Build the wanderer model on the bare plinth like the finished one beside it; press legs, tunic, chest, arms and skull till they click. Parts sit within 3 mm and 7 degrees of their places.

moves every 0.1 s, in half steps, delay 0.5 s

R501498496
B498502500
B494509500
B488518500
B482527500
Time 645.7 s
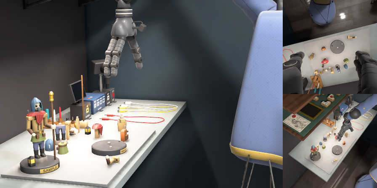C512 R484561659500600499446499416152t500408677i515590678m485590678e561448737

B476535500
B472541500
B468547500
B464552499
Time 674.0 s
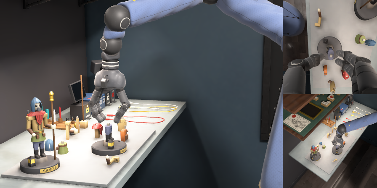C512 R468605647494600503404493527034t500471676i515528678m485528678e567490695

R462484492501458496500
R448488492501448496500e461486459
R442494493502442498500e456488454
R440500493502442498500e454494452
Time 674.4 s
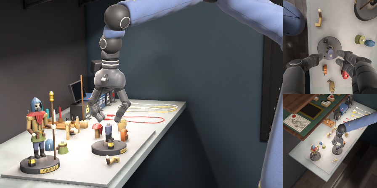C512 R468603647494600503403493524041t500467676i515531678m485531678e567489694

R443508495502440498500
R443514497502440498500
R445520496502440498500
R445522498502440500500e452510451
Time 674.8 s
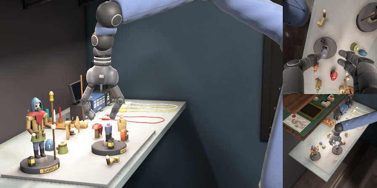C512 R459601646496600502401496489050t500463676i515536678m485535678e559485686

R447524498502440500500e454510450
R449524498500440500500e454514450
R449526500500438498500e454522452
R452526501500438500500e452540465
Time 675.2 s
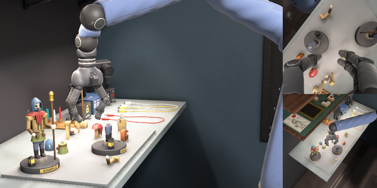C512 R447603646498600501415498448050t500463676i515536678m485535678e549486675

R458528500500444500500e459542472
R467532499500450500500e464542477
R481526497500464500500e474538488
R493520497502478500500e484534498
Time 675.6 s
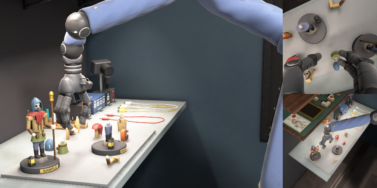C512 R437609645499600500441500419050t500463676i515536678m485535678e542487667

R500508498
hold
hold
R500508498500500502500
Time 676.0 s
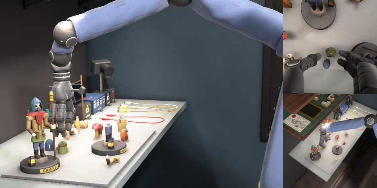C512 R427616646500600499483499401050t500463676i515536678m485535678e533495660

R500520498
R502530498
R502530498
R502524498
